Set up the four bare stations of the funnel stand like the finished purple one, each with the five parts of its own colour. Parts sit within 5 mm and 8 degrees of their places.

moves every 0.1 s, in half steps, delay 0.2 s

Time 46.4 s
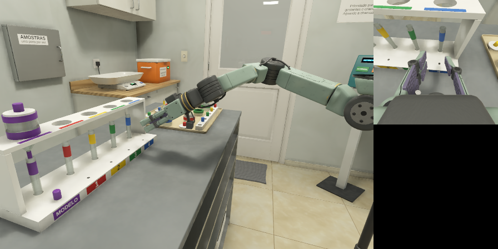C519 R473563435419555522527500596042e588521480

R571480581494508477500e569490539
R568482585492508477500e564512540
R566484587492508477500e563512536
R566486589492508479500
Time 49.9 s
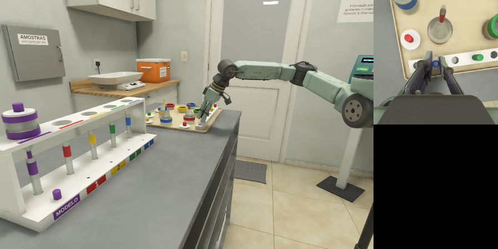C519 R522576498462591519545500589015e634526502

R500490500
R500472500
R498454498
R493446491
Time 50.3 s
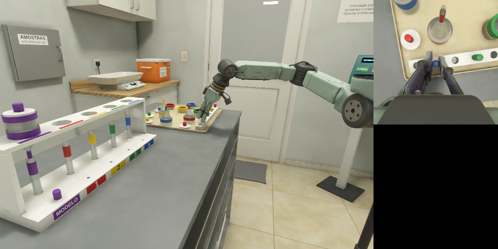C519 R522575498462591519545500589015e634526502

R482446480
R463446462500498500500
R447452449
R434460435500496500500
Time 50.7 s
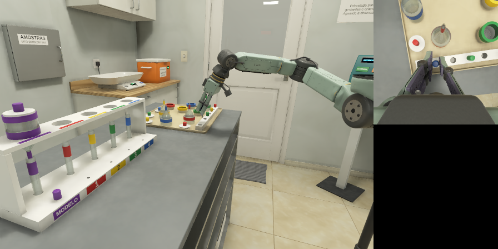C519 R520565496462591519545500589015e632520500

R428468431
R425476427500496502500
R425484427
R425490427500496502500
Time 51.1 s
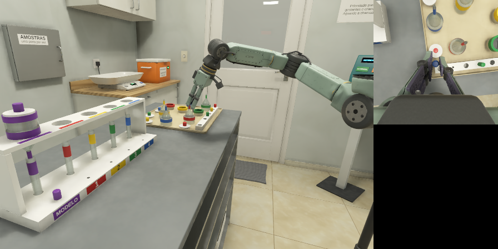C519 R508556484462591518543500590014e617515494

R423496424
R423502424500496500500
R423506424
R427510427500498502500
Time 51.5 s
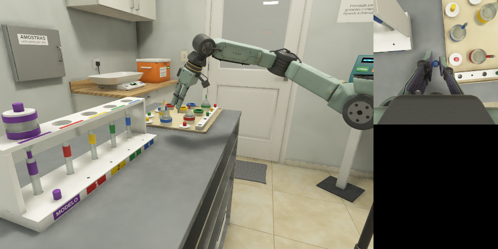C519 R492553468461591517541501591014e600513485

R425518427500496502500
R426526429
R432536435500498502500
R441546444502498504500
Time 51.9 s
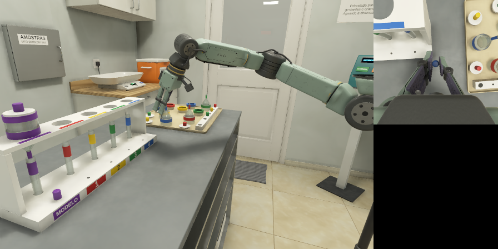C519 R476555452462591516539501592014e583515472

R456554458500498502500
R476552478500498502500
R491540491
R498520500
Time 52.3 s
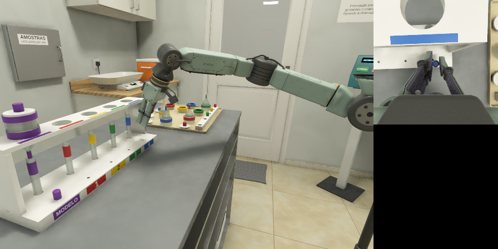C519 R463564440461591516538501593014e572520460

hold
R500500500
hold
R500502500500500498500
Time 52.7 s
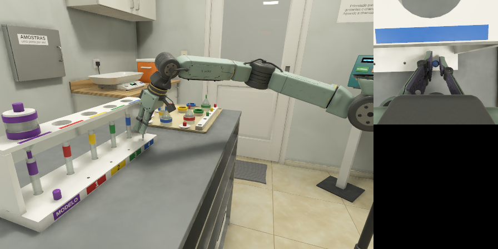C519 R462570439460590515537501593014e571523461

R498506500498500496500
R498512500498500496500
R498520500
R500524500
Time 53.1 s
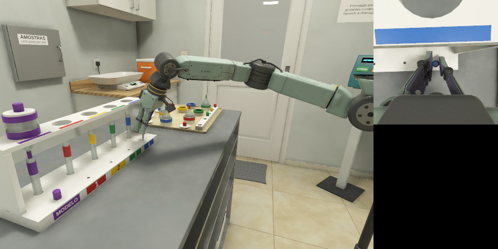C519 R462570439461591515537501593014e571523460

R500524500
R500516500
hold
R500502500
